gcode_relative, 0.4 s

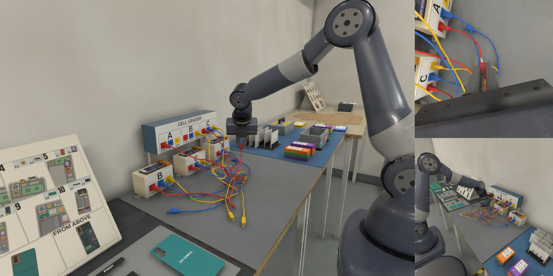R 559 -106 127, 21 -37 -90, -87 -50 0, 12. Base. Camera 141 654 410, 59 -76 -28, -80 -60 -4

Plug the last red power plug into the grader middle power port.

G91 G1 X38.9 Y29.6 Z18.3 A0.3 B0.2 C16.5 S0.0
